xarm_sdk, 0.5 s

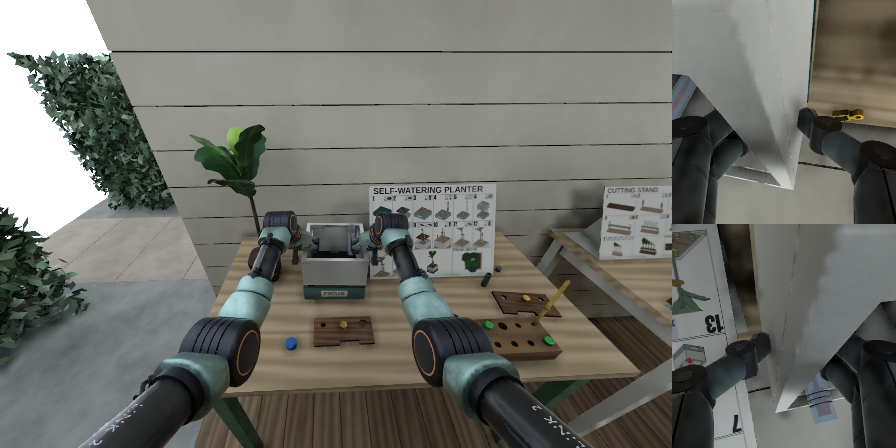R 787 -91 946, 55 22 -81, -12 97 19, 16, tips 0 -16 145, 12 16 146, -12 16 146. L 785 101 950, 54 -19 -82, 11 98 -15, 15, tips 0 17 145, 12 -16 147, -12 -16 147. Base. Head 0 35. Camera 142 0 1504, 82 0 -57, 0 -100 0
right.set_servo_cartesian([787.1, -91.0, 946.5, 166.9, 34.0, 179.8])
right.set_gripper_position(105)
right.move_thumb(0.0, -16.4, 144.7)
right.move_index(11.5, 16.3, 146.1)
right.move_middle(-11.5, 16.2, 146.1)
left.set_servo_cartesian([785.1, 101.0, 949.8, -169.4, 33.4, 179.4])
left.set_gripper_position(103)
left.move_thumb(0.0, 16.5, 145.3)
left.move_index(11.5, -15.9, 146.8)
left.move_middle(-11.5, -15.9, 146.5)
base.move(0.0, 0.0, 0.0)
head.move(0.1, 34.8)

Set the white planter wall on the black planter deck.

right.set_servo_cartesian([783.7, -88.0, 939.7, 167.9, 35.2, 180.3])
right.set_gripper_position(3)
right.move_thumb(0.0, 3.8, 135.6)
right.move_index(11.5, -0.4, 139.6)
right.move_middle(-11.5, -1.7, 138.3)
left.set_servo_cartesian([781.5, 104.3, 939.3, -167.8, 34.6, 180.3])
left.set_gripper_position(3)
left.move_thumb(0.0, -5.6, 135.2)
left.move_index(11.5, 3.9, 138.0)
left.move_middle(-11.5, 2.9, 138.6)
base.move(-0.1, 0.0, 0.0)
